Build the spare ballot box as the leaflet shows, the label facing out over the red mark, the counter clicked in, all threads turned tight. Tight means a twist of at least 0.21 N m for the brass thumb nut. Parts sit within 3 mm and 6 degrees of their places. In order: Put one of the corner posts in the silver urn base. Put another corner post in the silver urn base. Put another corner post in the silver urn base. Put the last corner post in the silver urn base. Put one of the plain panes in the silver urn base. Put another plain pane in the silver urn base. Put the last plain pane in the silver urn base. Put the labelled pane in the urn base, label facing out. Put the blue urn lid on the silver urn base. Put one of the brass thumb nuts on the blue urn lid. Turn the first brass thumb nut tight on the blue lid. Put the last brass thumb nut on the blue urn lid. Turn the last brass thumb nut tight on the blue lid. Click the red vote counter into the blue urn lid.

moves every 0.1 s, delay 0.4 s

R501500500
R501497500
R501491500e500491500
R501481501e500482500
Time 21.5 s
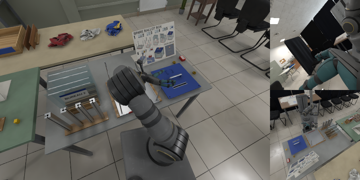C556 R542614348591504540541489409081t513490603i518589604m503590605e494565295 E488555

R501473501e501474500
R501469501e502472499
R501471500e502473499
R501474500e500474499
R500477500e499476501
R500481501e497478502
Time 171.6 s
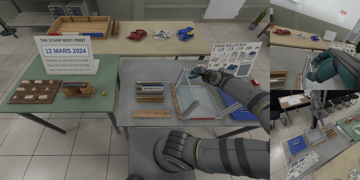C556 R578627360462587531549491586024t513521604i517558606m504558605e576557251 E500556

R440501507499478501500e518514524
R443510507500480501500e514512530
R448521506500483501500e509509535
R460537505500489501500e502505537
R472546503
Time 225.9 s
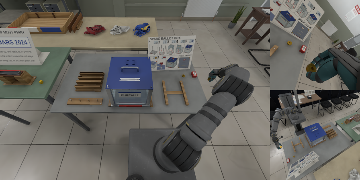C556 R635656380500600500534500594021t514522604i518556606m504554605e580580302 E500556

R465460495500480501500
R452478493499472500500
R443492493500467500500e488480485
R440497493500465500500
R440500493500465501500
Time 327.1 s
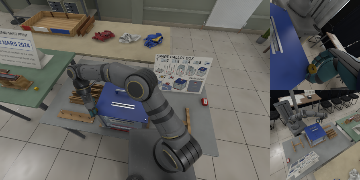C556 R446640309500600499530499405031t513517604i517561605m504561605e505573302 E500556

Rt500505500i500495500m500495500
hold
Rt500505500i500495500m500495500
Rt500499500i501500500
Rt500509498i500493498m500497499
Rt501520494i500487496m500494497
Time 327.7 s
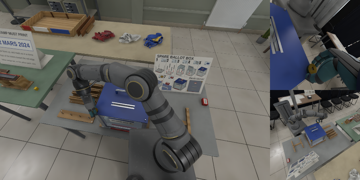C556 R446640309500600500530500405029t513518604i517560605m504560605e505573302 E500556

Rt502527490i499482494m500491496
hold
R501499500500508500500i499483494m500490496
R501499500500523500500
R501499500500542500500
R501499500500556501500
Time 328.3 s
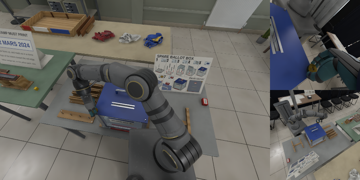C556 R446640309500600500530500405021t513522604i518556605m503556605e505573302 E500556

R500499500500564501500
R500499500500567501500
R500499500500568500500
R500499500500568500500
R500499501500568500500
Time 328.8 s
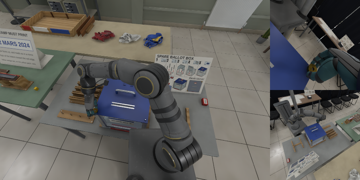C556 R446640309500600500480500402020t513523604i519555605m503556605e512567302 E500556

R501499501500567501500
R501499501500560501500
R501499501501547500500
R501499502501535500500
R502499502501529500500
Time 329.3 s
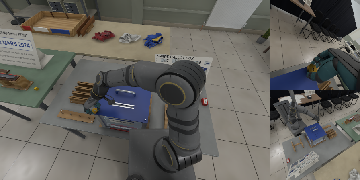C556 R446640309501600500406501467020t513522604i519555605m503556605e525552287 E500556

R502499502500528500500
R502499502500527500500e494498480
R502500501500526500500
R502499501501525500500
R502499502501526499500
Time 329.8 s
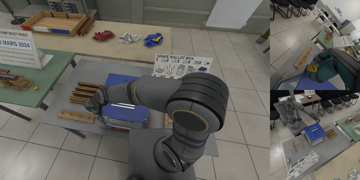C556 R446640309500600500405500532020t513523604i519555605m503556605e528547273 E500556

R502499502501526499500e490502487
R502499502501531499500t504524491i498483494m501489496
R502499502501544499500
R502499503501558499500
R502499503502566498500
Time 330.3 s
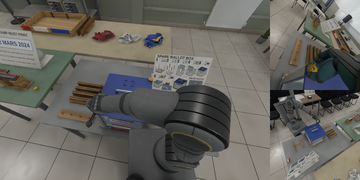C556 R446640308499600499425500566020t512523604i519555605m503557605e526546266 E500556

R502499502502568498500
R502499502501568498500
R502499501500568499500e449533492
R502499501500568500500
R502499501500565500500
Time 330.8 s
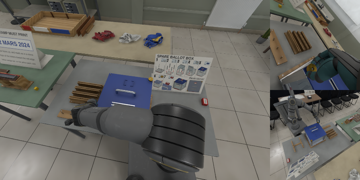C556 R446640309499600499491501600020t515523604i518556605m503556605e515549259 E500556

R502499501500558500500
R502499500500546499500
R502499500500527499500t499525491m501491497
hold
hold
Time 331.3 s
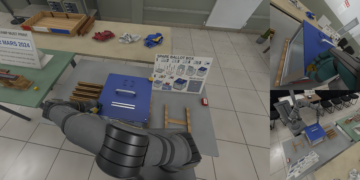C556 R446640309499600500580501559020t515523604i518555605m503555605e494563257 E500556

hold
Rt500516495i499490497m501495498
R502499500500498500500t500503500i500498500m500499500
R502499500500497500500t500499500i500501500m500501500
R501499500500495500500t500499500i500502500m500502500
R501499500500492500500t500499500i500502500m500502500
R501499501500486500500t499499500i500502500m500503500
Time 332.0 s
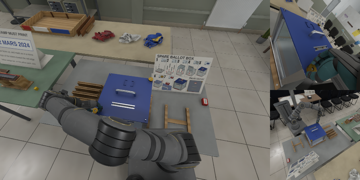C556 R446640309500600500595500530021t515522604i518555605m504555605e488570261 E500556

R501499501500475500500t499497500i500504500m500504500
R501499501500463500500t499497499i500503500
R501499500500450500500t499497499
R501499500500441500500t499499500
R501499500500436500500t499501500
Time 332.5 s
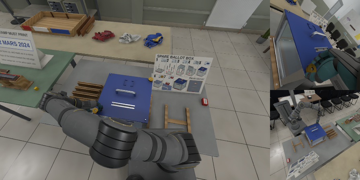C556 R446640309500600500592500538027t515519605i518558606m504558605e489569260 E500556

R500499500500434500500i499500500
R501499500500434500500
R501500500499434500500t499501500
R501500500499437500500
R501500500499440500500
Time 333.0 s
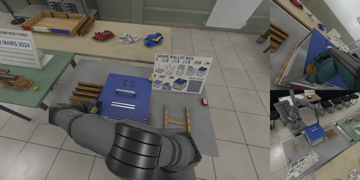C556 R446640309500600500543500590033t514516604i518561606m504561605e502557256 E500556

R501499501500450501500
R502499502500461501500
R501499502499470501500
R501499502499474500500
R501499502500475501500
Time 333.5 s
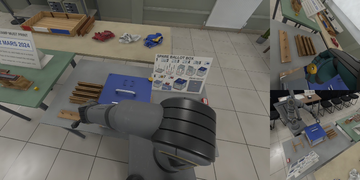C556 R446640308501600500448501586031t513517604i518561606m504561605e520548262 E500556

R502499501500473500500e507500518
R501500501500471500500
R501499501499468500500
R500499500499466501500
R500498500499460501500e500507528
